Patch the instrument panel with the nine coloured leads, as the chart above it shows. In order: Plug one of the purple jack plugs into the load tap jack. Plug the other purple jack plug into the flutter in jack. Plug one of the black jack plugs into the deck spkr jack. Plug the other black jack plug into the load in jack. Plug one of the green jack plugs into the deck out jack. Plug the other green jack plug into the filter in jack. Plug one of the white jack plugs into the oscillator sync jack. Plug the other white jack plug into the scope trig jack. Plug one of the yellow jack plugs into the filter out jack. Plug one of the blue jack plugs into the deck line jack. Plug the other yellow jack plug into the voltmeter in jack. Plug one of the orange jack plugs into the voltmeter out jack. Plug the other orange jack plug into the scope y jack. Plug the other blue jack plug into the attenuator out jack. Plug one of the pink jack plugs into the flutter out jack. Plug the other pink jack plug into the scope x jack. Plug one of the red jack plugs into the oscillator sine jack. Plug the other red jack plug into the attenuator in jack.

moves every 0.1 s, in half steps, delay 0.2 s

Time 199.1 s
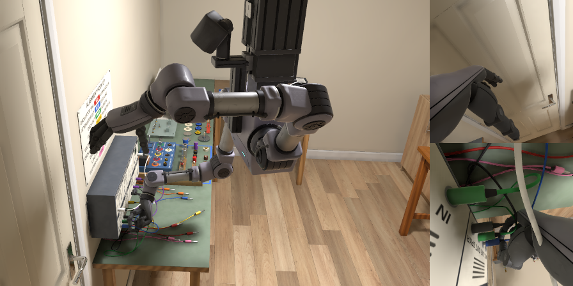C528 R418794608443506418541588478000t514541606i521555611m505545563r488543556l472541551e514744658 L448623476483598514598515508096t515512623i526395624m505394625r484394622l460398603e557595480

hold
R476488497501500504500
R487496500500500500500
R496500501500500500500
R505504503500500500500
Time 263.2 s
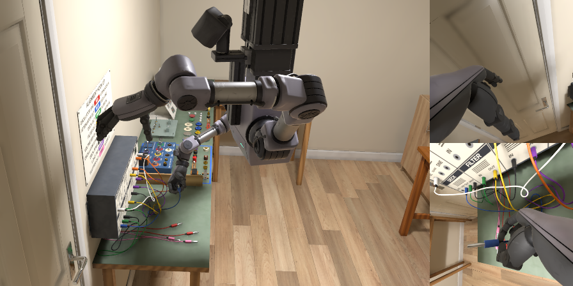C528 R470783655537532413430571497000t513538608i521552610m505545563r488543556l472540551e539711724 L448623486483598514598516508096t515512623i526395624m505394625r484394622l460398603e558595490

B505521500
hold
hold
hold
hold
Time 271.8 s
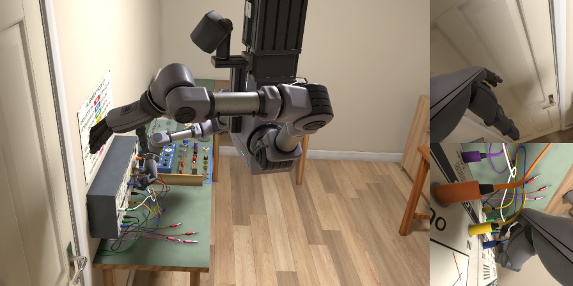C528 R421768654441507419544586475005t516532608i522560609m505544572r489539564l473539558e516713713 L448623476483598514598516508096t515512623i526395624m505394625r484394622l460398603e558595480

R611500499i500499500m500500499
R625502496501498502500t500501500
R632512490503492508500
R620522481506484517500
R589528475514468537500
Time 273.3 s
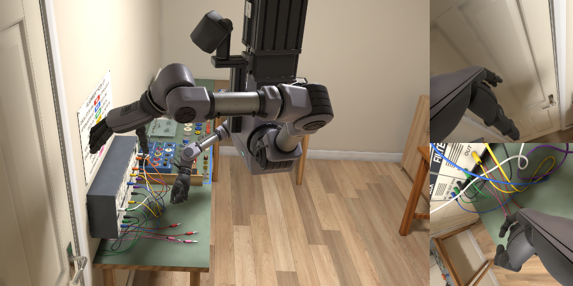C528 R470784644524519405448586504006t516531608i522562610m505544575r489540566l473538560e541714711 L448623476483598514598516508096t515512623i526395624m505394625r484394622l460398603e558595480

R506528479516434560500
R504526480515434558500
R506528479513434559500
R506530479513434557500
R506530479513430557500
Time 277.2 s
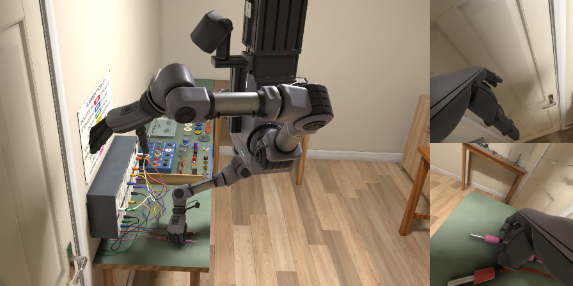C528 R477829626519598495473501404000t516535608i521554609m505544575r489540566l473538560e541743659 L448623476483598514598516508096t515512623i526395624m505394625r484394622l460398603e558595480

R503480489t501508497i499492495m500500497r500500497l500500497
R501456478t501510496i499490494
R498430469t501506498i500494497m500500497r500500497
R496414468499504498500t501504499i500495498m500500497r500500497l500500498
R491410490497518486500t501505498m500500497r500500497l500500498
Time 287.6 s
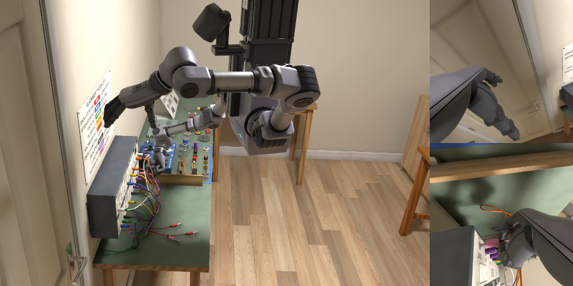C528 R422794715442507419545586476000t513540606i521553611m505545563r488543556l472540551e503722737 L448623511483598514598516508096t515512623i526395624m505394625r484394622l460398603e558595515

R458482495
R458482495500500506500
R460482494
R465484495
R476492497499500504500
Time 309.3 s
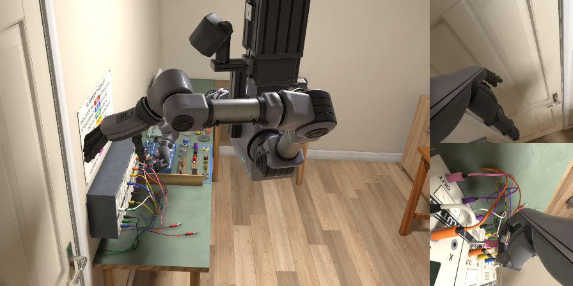C528 R430769690437507423539589476000t513536608i521549610m505544568r488542560l473539554e512688717 L447623466483598514598516508096t515512623i526395624m505394625r484394622l460398603e557595470

Rr500501497
Rm500500497l500501498
Rm500501498r500501498
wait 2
R499502504503480503500
R496506508506462504500
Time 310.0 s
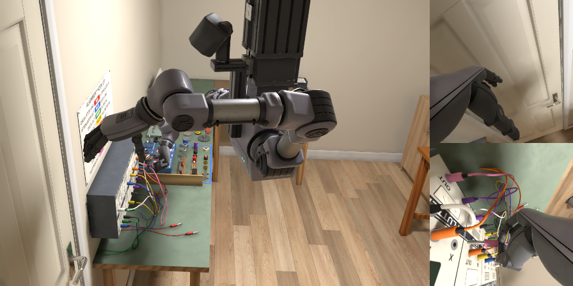C528 R430769690437507423539589476000t513536608i521549610m505545563r488543556l472540552e512688717 L447623466483598514598516508096t515512623i526395624m505394625r484394622l460398603e557595470

R489504504503470503500t503507497m500500499r500500499l500500499
R483502499t503508496i499492494
R484500501t503507497i500493495
R484500501t503506497
R485500501
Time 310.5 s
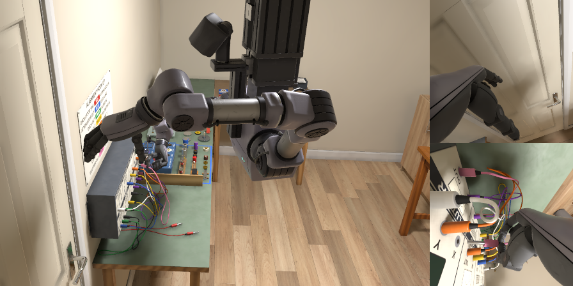C528 R429770690452507413541590485000t513536608i521549610m505545563r488543556l472540551e508699712 L447623466483598514598516508096t515512623i526395624m505394625r484394622l460398603e557595470

R489500499
R490500501
R491500503t503505498i500494496m500500501r500500501l500500501
R495498510500502500500
R503498520500506500500m500500502r500499502l500499502
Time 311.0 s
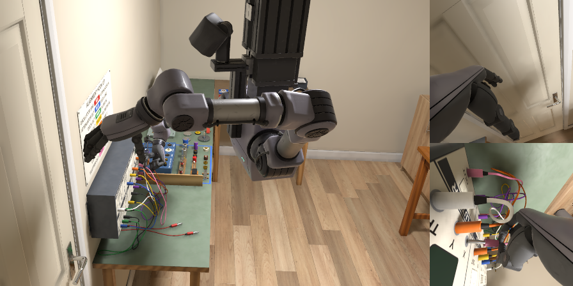C528 R425770691451507413541590485000t513536608i521549610m505545563r488543555l472540551e506701710 L447623466483598514598516508096t515512623i526395624m505394625r484394622l460398603e557595470

R503496528500512500500
R498494532499512498500m500500502r500499502
R493494530497512497500t503506498
R487494523497510497500t503507497i499493495
R489496512497506499500i499492495
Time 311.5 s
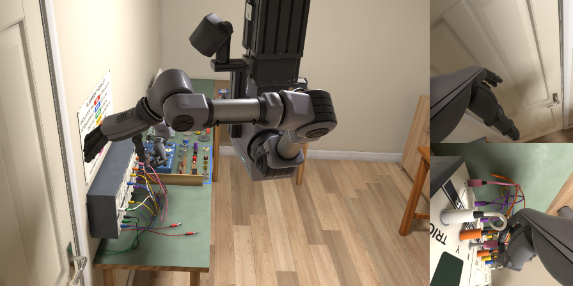C528 R426769697445508417541589481000t513536609i521549610m505545565r488542558l473539553e506699711 L447623466483598514598516508096t515512623i526395624m505394625r484394622l460398603e557595470

Rt504508496
Rt504509496i499491494
Ri499490493
Rt504510495
hold
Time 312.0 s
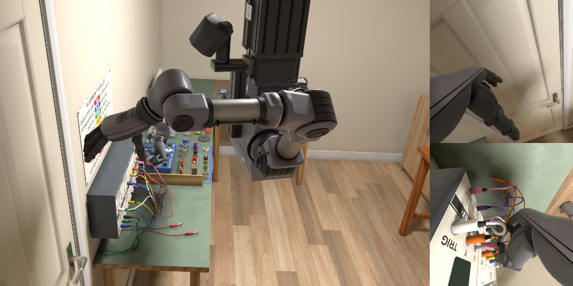C528 R425769699442507418541589479000t513536609i521549610m505545566r488541559l473539553e505699711 L447623466483598514598516508096t515512623i526395624m505394625r484394622l460398603e557595470

Rt504511494i499488492m500500499r500501499l500501499
R493496498
R487496498t505513494i499487491m500500498r500501498
R480494498
R474492498501500502500
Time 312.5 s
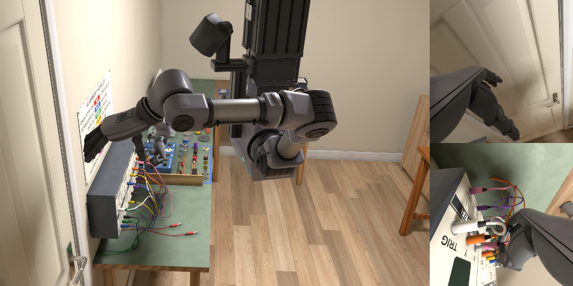C528 R425769699442507419541589479000t512536609i521549610m505545565r488542558l472540552e505699711 L447623466483598514598516508096t515512623i526395624m505394625r484394622l460398603e557595470

R472490497501500504500
R465486497
R461484496
R460484494502500506500
R463482496
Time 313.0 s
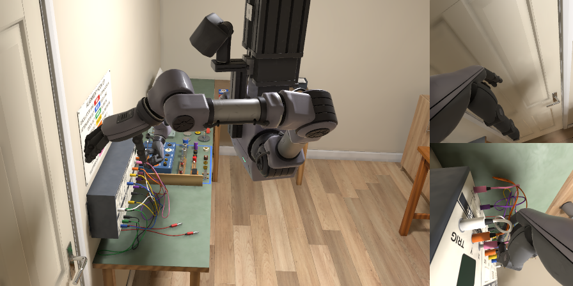C528 R422768699443507418541589479000t513537608i521551610m505545564r488543556l472540552e502701709 L448623466484598514598515508096t515512623i526395624m505394625r484394622l460398603e557595470

R465482495
hold
R476490497499500504500
R485496501499500503500
R494498502500500500500
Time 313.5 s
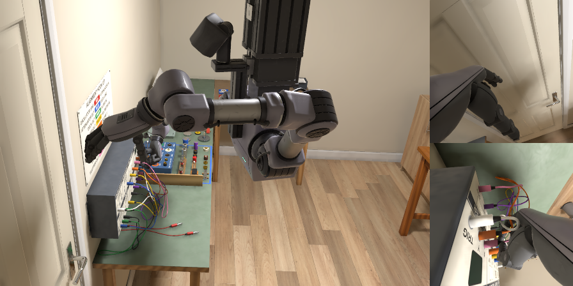C528 R420768699442508419541589479000t513539608i521552610m505545564r488543556l472540552e501702708 L448623466484598514598515508096t515512623i526395624m505394625r484394622l460398603e557595470

R501498502500500500500
R502498499500500500500
hold
hold
Rm500500499r500500499l500500499
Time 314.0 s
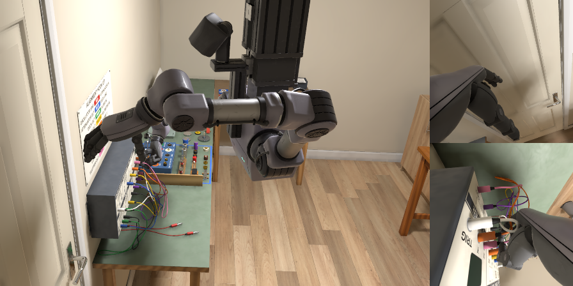C528 R420769699442507419541589479000t513537609i521550610m505545564r488543556l472540552e502701708 L447623466483598514598516508096t515512623i526395624m505394625r484394622l460398603e557595470

R503498501t504507495i500492493m500500502r500499501l500499501
R506498504t503500498i500503498m500499507r500498506l501498505
R507498508t502494500i501510499m500500508r500499507l501498507
R511498522t502494500i501511500m500500506r500500507l500499505
R520500529i501509501m500500505r500499505l500500504
R545500521i500503501l500500502
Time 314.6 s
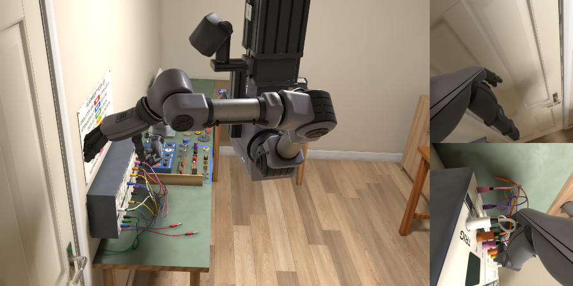C528 R422768701442507419541589479003t515533608i522559609m505544571r489541563l473538558e503701709 L447623466483598514598516508096t515512623i526395624m505394625r484394622l460398603e557595470

R577500508
R604502501500498500500
R617502497
R618510488501488502500
R619522477504474507500
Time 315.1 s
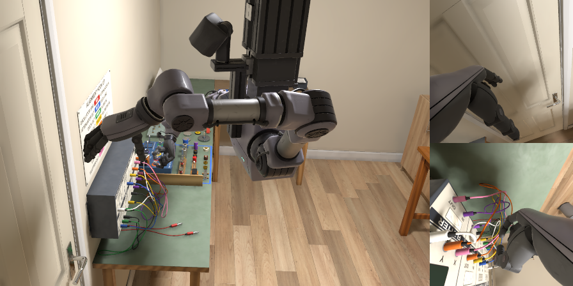C528 R442769703442507419541589479007t516531609i522562610m505544574r489540566l473538560e512684718 L447623466483598514598516508096t515512623i526395624m505394625r484394622l460398603e557596470

R604528463509460527500
R583526453514448548500
R564522451518442559500
R555520450518442566500
R550518454518442566500
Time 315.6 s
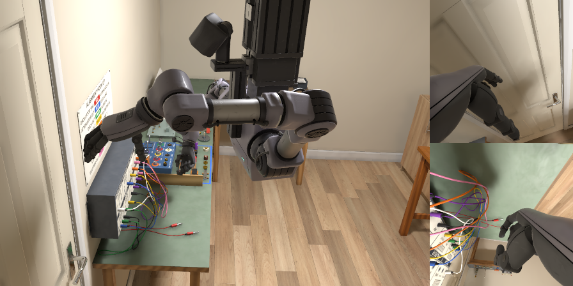C528 R468775693473504404516599499007t516531609i522562610m505544574r489540566l473538560e515677721 L447623466483598514598516508096t515512623i526395624m505394625r484394622l460398603e557595470

R546516455518442566500
R537516458516442562500
R534518457516438560500
R530520456513436559500
R524520458513434557500
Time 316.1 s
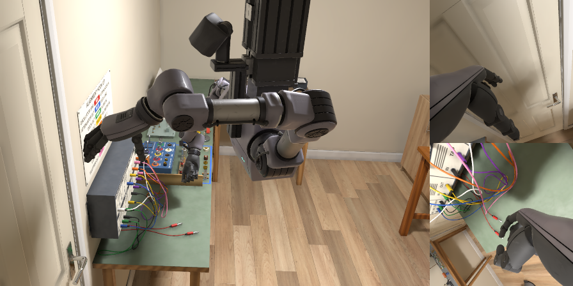C528 R482780681522517404456590506007t516531609i522562610m505544574r489540566l473538560e517677721 L447623466483598514598516508096t515512623i526395624m505394625r484394622l460398603e557595470

R523522456512434555500
R523524456509434554500
R523524454508434554500
R521524455508432554500
R519526456505432553500
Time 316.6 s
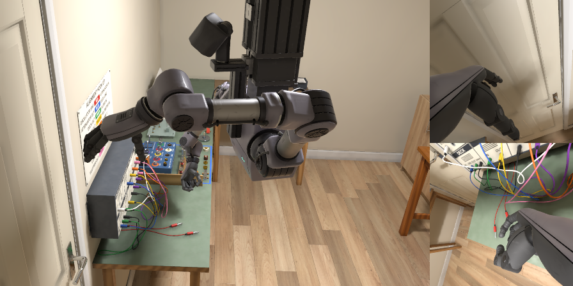C528 R490787671558546433423557473007t516531609i522562610m505544574r489540566l473538560e523683720 L447623466483598514598516508096t515512623i526395624m505394625r484394622l460398603e557595470

R520528453505430553500
R522528453503432552500
R522530451503430552500
R519534449499430549500
R518538448499428549500
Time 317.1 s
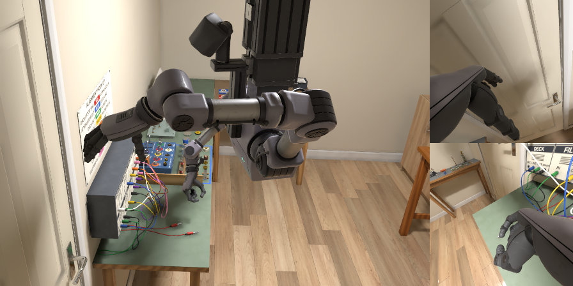C528 R495796660557577473435522427007t516531609i522562610m505544574r489540566l473538560e537698713 L447623466483598514598516508096t515512623i526395624m505394625r484394622l460398603e557595470

R516544446497426549500
R515552444497428547500
R501568445497436541500
R483582449496448533500
R444572464498468520500
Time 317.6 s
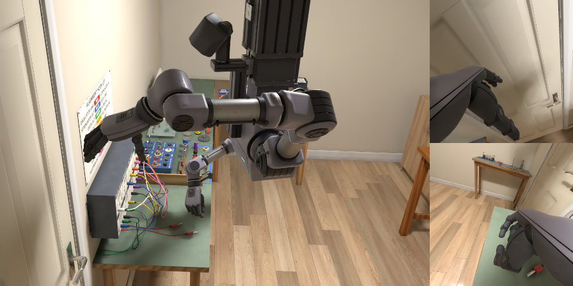C528 R497810647528596499488502401007t516531609i522562610m505544574r489540566l473538560e551723688 L447623466483598514598516508096t515512623i526395624m505394625r484394622l460398603e557595470

R406552483
R394526499501498502500
R414510501
R456502500
R482500502
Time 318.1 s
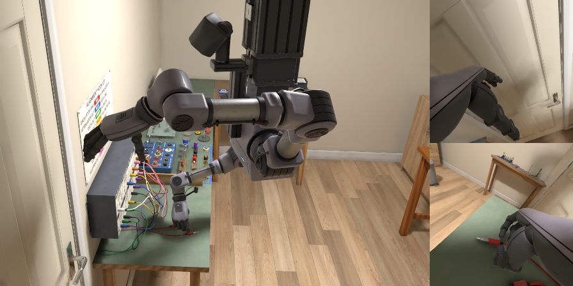C528 R477822642520598501502500400007t516531609i522562610m505544574r489540566l473538560e535738671 L447623466483598514598516508096t515512623i526395624m505394625r484394622l460398603e557595470

hold
hold
hold
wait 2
R509508491
R518518484
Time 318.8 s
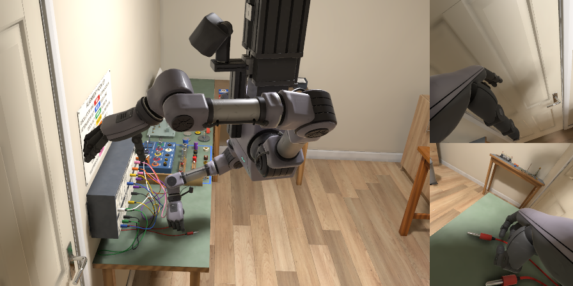C528 R475822642520598501502501400007t516531609i522562610m505544574r489540566l473538560e533738671 L447623466483598514598516508096t515512623i526395624m505394625r484394622l460398603e557595470

R519526481500498500500
R515528487
R506526492
R503522497
R500512500
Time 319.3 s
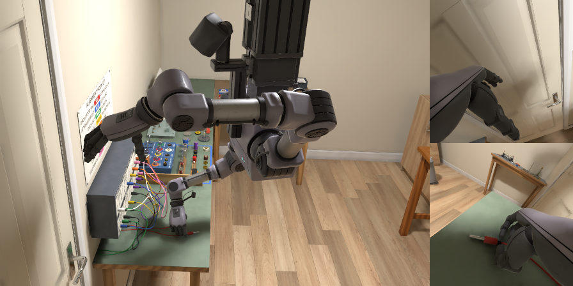C528 R478828639520598501503501400007t516531609i522562610m505544574r489540566l473538560e534740665 L447623466483598514598516508096t515512623i526395624m505394625r484394622l460398603e557595470

hold
hold
R500502500500502500500t499504501i499497500
Rt499506501i499495500
R501502502500504500500
R502502499i500495500
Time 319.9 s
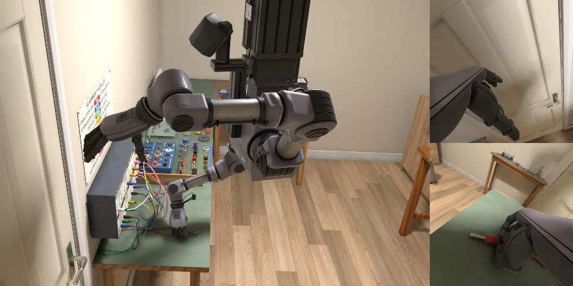C528 R478829639519598501502501400002t516534608i522559610m505544574r489540566l473538560e534740665 L447623466483598514598516508096t515512623i526395624m505394625r484394622l460398603e557595470

R502502499499504498500i500495500
Rt500502500i500495500
R502502499500504500500t501500499i500498498
R504500499t501506497i499493496m500500497r500500498l500500498
R517484501500502500500t502511495i499489493r500500497
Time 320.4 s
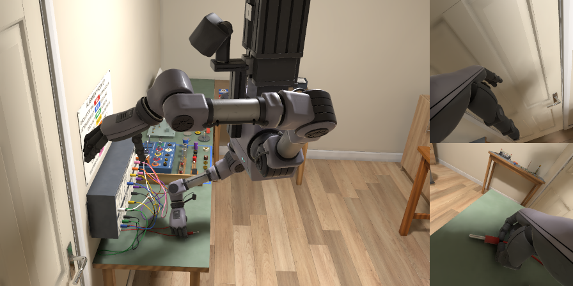C528 R478829639520598500499501400000t515536608i521554610m505544574r489540566l473538560e534740665 L447623466483598514598516508096t515512623i526395624m505394625r484394622l460398603e557595470

R534462499t501508497i499492496m500500497l500500497
R568450501t501505499i500496498m500500497r500500497
R588446498499502498500t501505498i499495497m500500497r500500497l500500498
R572428495501514491500t502507497i500493496m500500497l500500498
R539408491500528481500t502508496m500500497r500500497l500500498
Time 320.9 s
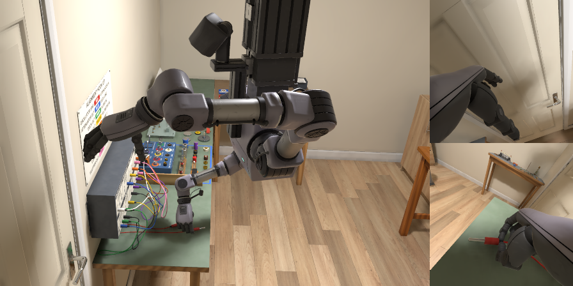C528 R491820639520598501497501400000t515537608i521553609m505544569r489540562l473538556e549734672 L447623466483598514598516508096t515512623i526395624m505394625r484394622l460398603e557595470

R504414488501546470500t502509496i499491495m500500497l500500498
R485430488501560460500t502510495i499490494m500500497r500501497l500501498
R472446486502566455500t502512494i499489493m500500497l500501498
R468452485501566453500r500501498l500501498
R468460485499566454500m500501498r500501499l500501498
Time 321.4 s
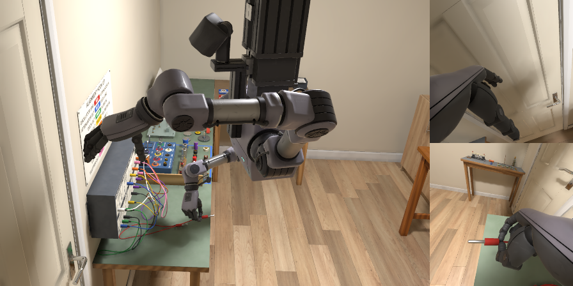C528 R494799635544589489457510410000t514538608i521552609m505544565r488541558l473539553e552725686 L447623466483598514598516508096t515512623i526395624m505394625r484394622l460398603e557595470

R465464484497566453500t504511495r500501499
R465468484497566453500
R466472486496564451500
R466474488496562451500
R464476487494562451500
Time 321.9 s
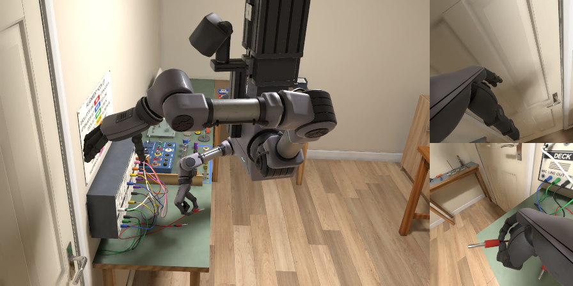C528 R486789630562564455423536447000t513538608i521552609m505545563r488542556l472540551e546722692 L447623466483598514598516508096t515512623i526395624m505394625r484394622l460398603e557595470

R466478486494562451500
R466480486494562449500
R466480486491562448500
R463480485491562448500
R463480485491560446500
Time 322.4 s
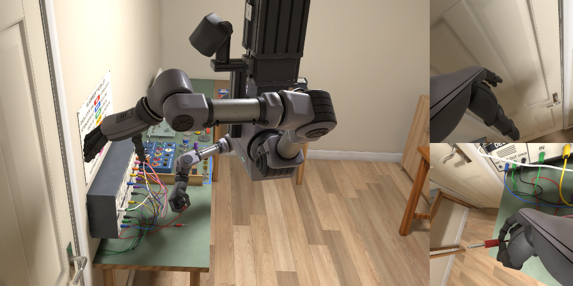C528 R476782625549534420430570487000t513538608i521552609m505545563r488542556l472540551e543720695 L447623466483598514598516508096t515512623i526395624m505394625r484394622l460398603e557595470

R461482485489558447500
R461482485487558448500
R461484485487556448500
R459484484486556446500
R455484485485556444500
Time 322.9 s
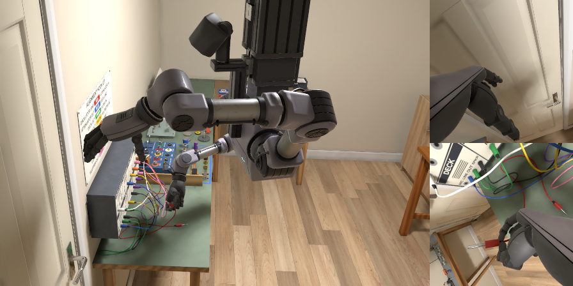C528 R464776620510510401470595506000t513538608i521552609m505545563r488542556l472540551e542722693 L447623466483598514598516508096t515512623i526395624m505394625r484394622l460398603e557595470

R453484484484556444500
R449484485481554443500
R444484485481552443500
R440486484482550445500
R434488486484544453500
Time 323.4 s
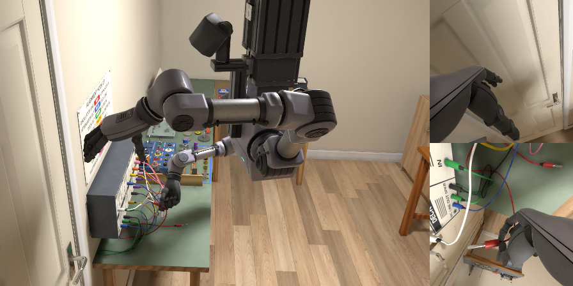C528 R449772616464502407522597493000t513538608i521552609m505545563r488542556l472540551e539727688 L447623466483598514598516508096t515512623i526395624m505394625r484394622l460398603e557595470

R431488489487534462500
R433492495493520479500
R442496496497508491500
R465498497t503510496i499491495r500501499l500501500
Rt503506498i499494497
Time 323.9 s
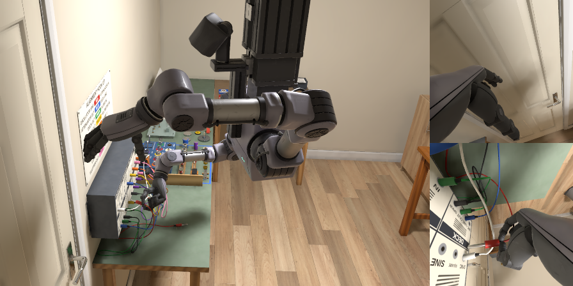C528 R431769614442507419544586476000t513538608i521552609m505545563r488542556l472540551e528734679 L447623466483598514598516508096t515512623i526395624m505394625r484394622l460398603e557595470

Rt503505498i500495497
hold
hold
hold
hold
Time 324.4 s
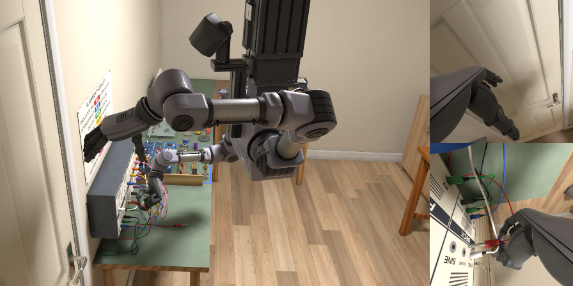C528 R430769614442507419545586476000t513538608i521552610m505545563r488543555l472540551e526735678 L447623466483598514598516508096t515512623i526395624m505394625r484394622l460398603e557595470

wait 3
R487502498497510499500
R475502496497518499500
R475500496
R480500498
R485500501500502500500
R489500499
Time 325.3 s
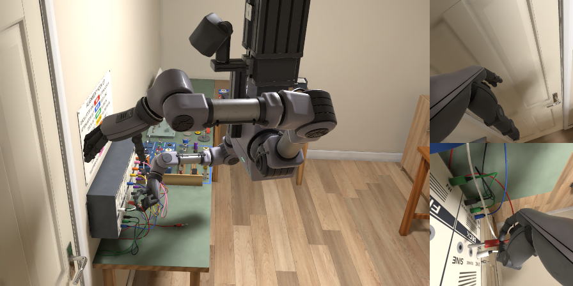C528 R426769614436507423543586472000t513538608i521552610m505545563r488543555l472540551e525737675 L447623466483598514598516508096t515512623i526395624m505394625r484394622l460398603e557595470

R491500499
R490498501
R496498512500496500500
R501498523500494500500
R502498531503492501500
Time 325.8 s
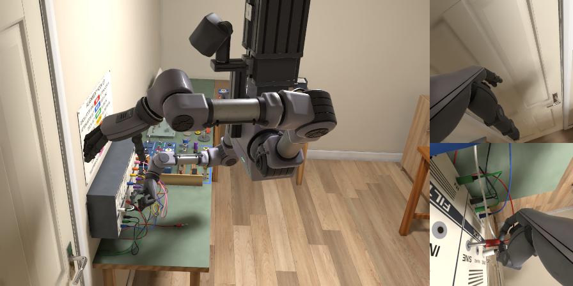C528 R423769614436507424543586471000t513538608i521552610m505545563r488543555l472540551e523736675 L447623466483598514598516508096t515512623i526395624m505394625r484394622l460398603e557595470

R496496531503492503500t503506497i499493496
R489494529503492503500t503507497i499492496
R485494524503492503500t503508497i499491495
R485494513t504509496i499489493
Rt504510496i499488492
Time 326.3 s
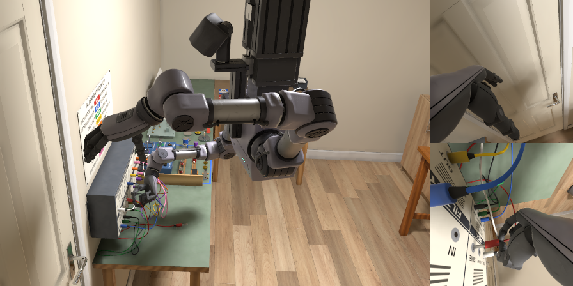C528 R423769621441508419544587476000t513539607i521553610m505545563r488543555l472540551e520731684 L447623466483598514598516508096t515512623i526395624m505394625r484394622l460398603e557595470

R496498501t504511495i499487491
hold
hold
R494498500501500502500
R489496499
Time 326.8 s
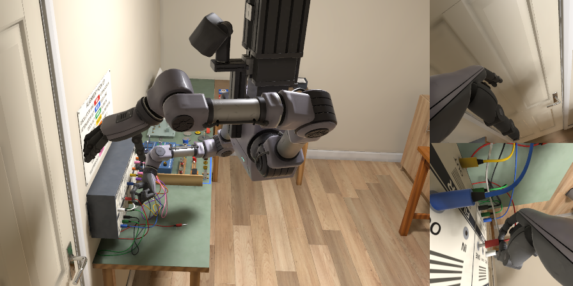C528 R422768622442507419544587477000t513540607i521554611m505545563r488543555l472540551e519731684 L447623466483598514598516508096t515512623i526395624m505394625r484394622l460398603e557595470

R480494498499500503500
R474492498
R472490497499500504500
R469488496
R471488495
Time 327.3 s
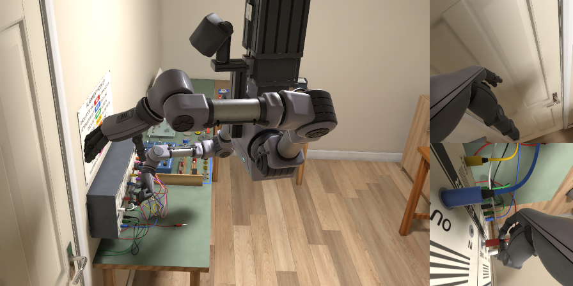C528 R419768622443507418543587477000t513541606i522555611m505545563r488543555l472540551e516732683 L447623466483598514598516508096t515512623i526395624m505394625r484394622l460398603e557595470

R470486493499500504500
R473486494
R475488494
R482494497501500504500
R490500501501500502500
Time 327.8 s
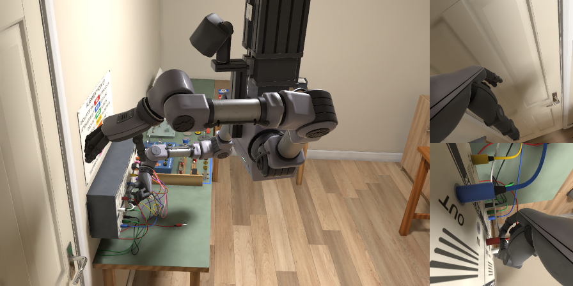C528 R418767622443506418543587477000t514543605i522556610m505545563r488543555l472540551e515732682 L448623466484598514598515508096t515512623i526395624m505394625r484394622l460398603e557595470

R499502503500500500500
R505504503
R504504501500500500500
hold
Rt503506498i499489494
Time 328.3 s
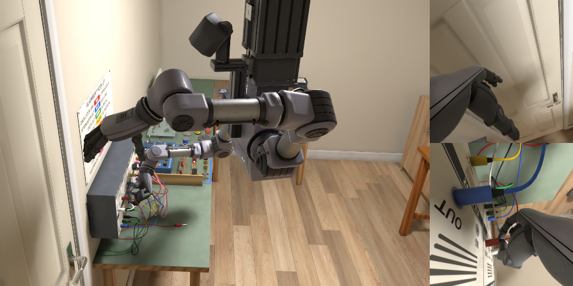C528 R418768622443507418543587477000t514541607i521554611m505545563r488543555l472540551e516732682 L447623466483598514598516508096t515512623i526395624m505394625r484394622l460398603e557595470

Rt503507497i499489493
Ri499488492
R504500499t503504498i500493494m500499503r500499503l500499501
R504500501t502497500i500501497m500499506r500497506l500499504
R505500503t502492501i501507498m500497509r500498506l501497506
R507500508t501492501i501508499m500499508r500499506l501498507
R509498520i501507500m500501508r500500506
R518498528i500503501m500502504
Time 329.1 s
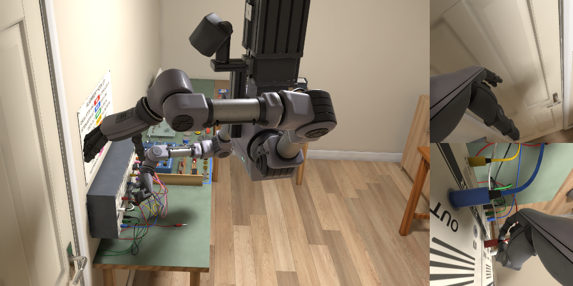C528 R419768622443507418543587477000t516535608i522557609m505542570r489540561l473538556e517731684 L447623466483598514598516508096t515512623i526395624m505394625r484394622l460398603e557595470

R549500520m500501501r500500502
R584500506t500501500
R616500499t500501500i500499500
R631502501501498502500
R630510510503492509500
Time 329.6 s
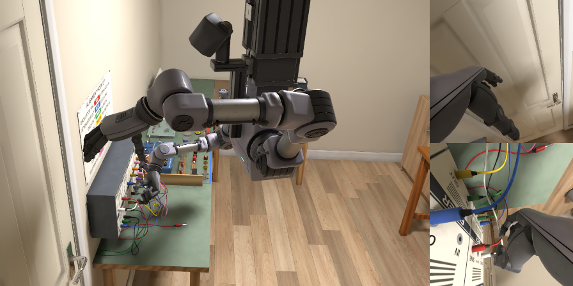C528 R433768626442507419543587477007t516531608i522562610m505544575r489540566l473537559e529721697 L447623466483598514598516508096t515512623i526395624m505394625r484394622l460398603e557595470

R618518520507480521500
R592524528515462539500
R563528532521448556500
R542528530521440565500
R533526529520438565500
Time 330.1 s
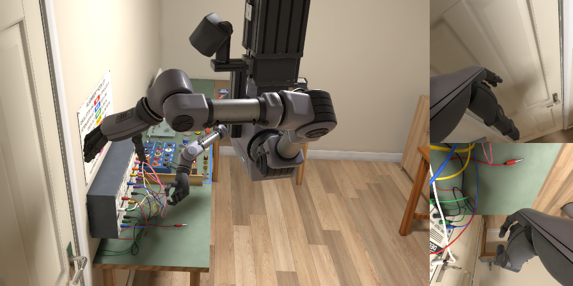C528 R463772631458503409527596491006t516531608i522561610m505544575r489540566l473537559e539702710 L447623466483598514598516508096t515512623i526395624m505394625r484394622l460398603e557595470

R530526528520436567500
R528524527520436565500
R525524525519434563500
R521526527517434564500
R518526523515434563500
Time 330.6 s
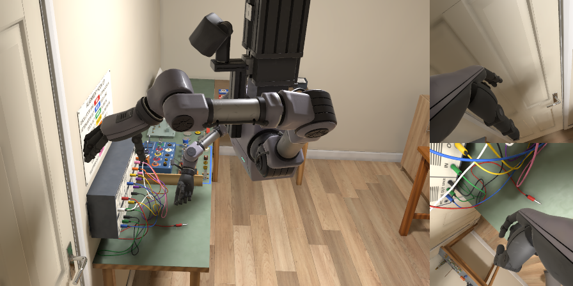C528 R473779638511511401467594507006t516531608i522561610m505544575r489540566l473537559e537700712 L447623466483598514598516508096t515512623i526395624m505394625r484394622l460398603e557595470

R520526521515432563500
R518524522514432561500
R518526522513432559500
R516528522511430559500
R515530520509430558500
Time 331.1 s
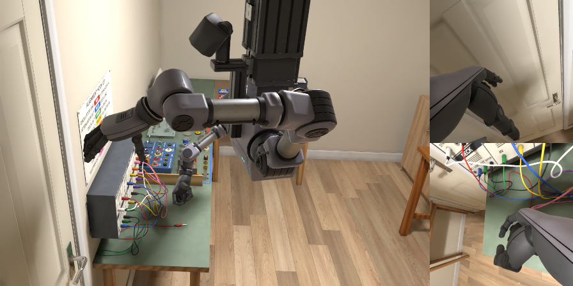C528 R480787645551542425423562482006t516531608i522561610m505544575r489540566l473537559e536704709 L447623466483598514598516508096t515512623i526395624m505394625r484394622l460398603e557595470

R515530520509428558500
R515532518506428557500
R515536518506424557500
R512538517506426555500
R509542516503426554500
